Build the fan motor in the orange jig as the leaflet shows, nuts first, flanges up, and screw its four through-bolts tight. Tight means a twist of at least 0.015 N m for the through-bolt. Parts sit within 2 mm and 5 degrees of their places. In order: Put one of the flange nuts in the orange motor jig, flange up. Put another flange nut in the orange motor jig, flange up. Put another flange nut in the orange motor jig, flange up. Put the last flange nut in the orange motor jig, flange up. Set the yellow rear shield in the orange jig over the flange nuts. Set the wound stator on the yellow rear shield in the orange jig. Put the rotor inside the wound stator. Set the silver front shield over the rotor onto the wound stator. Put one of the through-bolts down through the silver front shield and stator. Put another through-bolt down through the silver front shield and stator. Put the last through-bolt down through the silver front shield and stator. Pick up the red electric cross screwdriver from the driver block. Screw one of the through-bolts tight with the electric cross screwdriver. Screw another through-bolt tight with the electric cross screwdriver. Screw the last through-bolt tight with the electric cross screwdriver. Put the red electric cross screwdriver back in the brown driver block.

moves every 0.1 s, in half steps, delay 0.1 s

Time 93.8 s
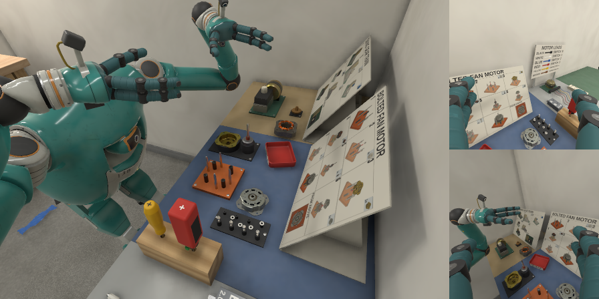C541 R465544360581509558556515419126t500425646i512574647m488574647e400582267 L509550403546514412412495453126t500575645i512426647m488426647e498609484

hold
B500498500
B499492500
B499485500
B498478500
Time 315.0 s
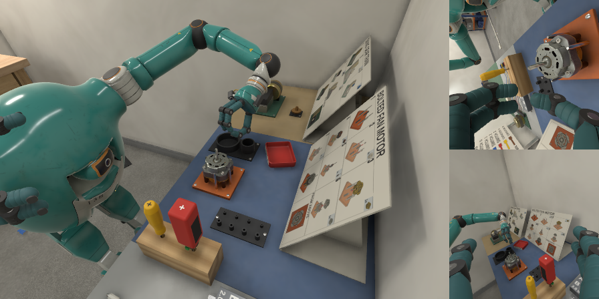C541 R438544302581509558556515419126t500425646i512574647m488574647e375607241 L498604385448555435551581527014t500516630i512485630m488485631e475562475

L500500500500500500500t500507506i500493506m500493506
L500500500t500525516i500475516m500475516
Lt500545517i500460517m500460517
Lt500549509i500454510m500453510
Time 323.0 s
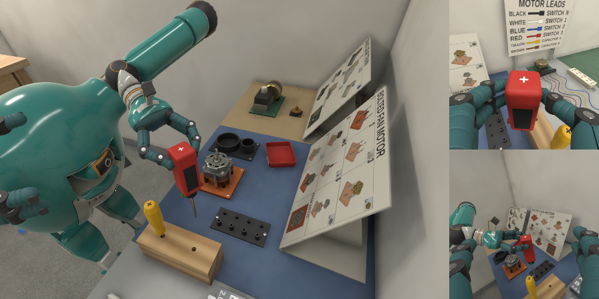C541 R438544302581509558556515419126t500425646i512574647m488574647e375607241 L476576335556538426420501440035t500526645i512473646m488473646e481542438

L501500522500518500500e497526562
L501498522500518500500e512558552
L503498525499520502500e523594550
L505498529499522502500e516598554
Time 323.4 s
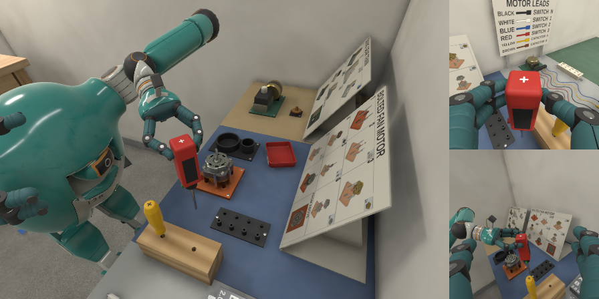C541 R438544302581509558556515419126t500425646i512574647m488574647e375607241 L476576341543538418411501454035t500526645i512473646m488473646e483556456

L506498532500522500500e493564564
L502496534501524498500e473532573
L502496542501532498500
L504496547500538500500
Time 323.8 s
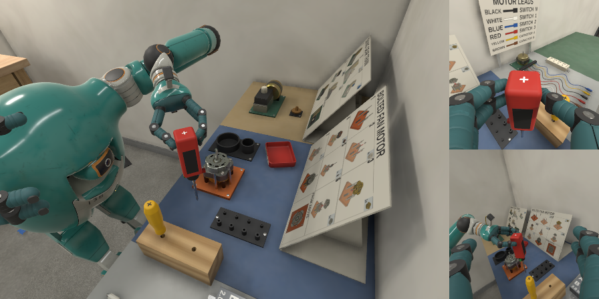C541 R438544302581509558556515419126t500425646i512574647m488574647e375607241 L476576348527539412404501472035t500526645i512473646m488473646e478565471

L506494546497536501500
L505494541497530501500
L506496539498530499500
L505496538498530499500e472512530
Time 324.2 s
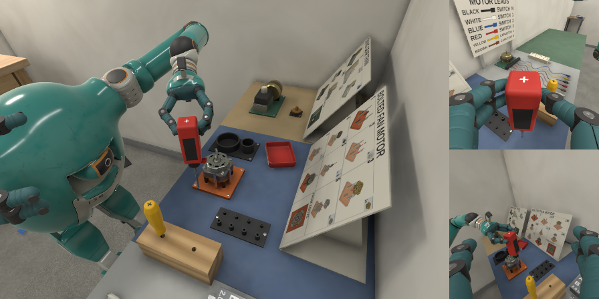C541 R438544302581509558556515419126t500425646i512574647m488574647e375607241 L477575357507538408400501492035t500526645i512473646m488473646e469565483

L505496538500532500500e485518521
L504498543501536498500e489514514
L505494548498540499500
L503494552498542499500t500469487i500527490
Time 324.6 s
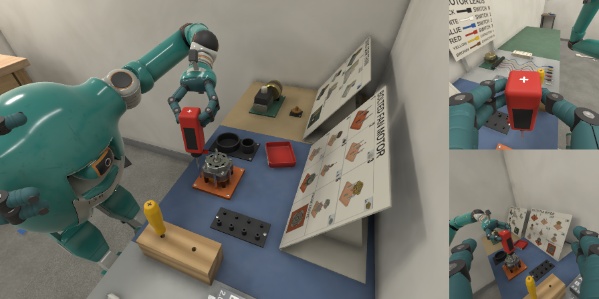C541 R438544302581509558556515419126t500425646i512574647m488574647e375607241 L478574367482538409402502520035t500526645i512473646m488473646e463568489

L502496550500542500500
L502500546500538500500
L503502540500534500500
L500502526500522500500
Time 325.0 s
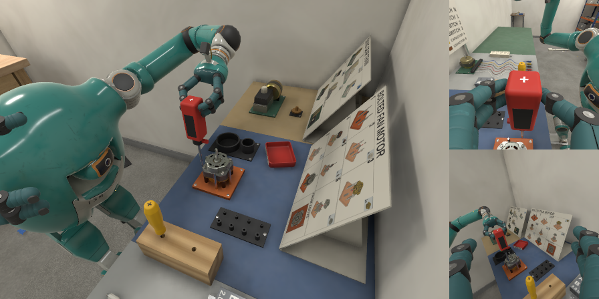C541 R438544302581509558556515419126t500425646i512574647m488574647e375607241 L478574377458537417411502546035t500526645i512473646m488474646e466571488

hold
L497500501500502500500
hold
hold
L503508502
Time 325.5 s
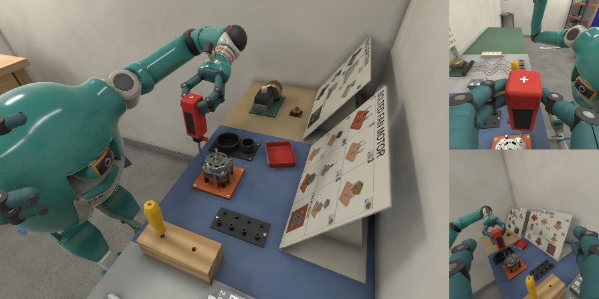C541 R438544302581509558556515419126t500425646i512574647m488574647e375607241 L478574378455537419413502549035t500526645i512473646m488474646e466572488

L505518503
L505522503
L502520501
L500518500
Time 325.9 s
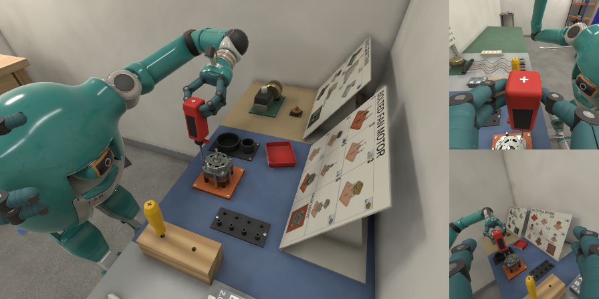C541 R438544302581509558556515419126t500425646i512574647m488574647e375607241 L479578379455537419413502549035t500526645i512473646m488474646e466572488

L500516500
L499512502
hold
L502512501
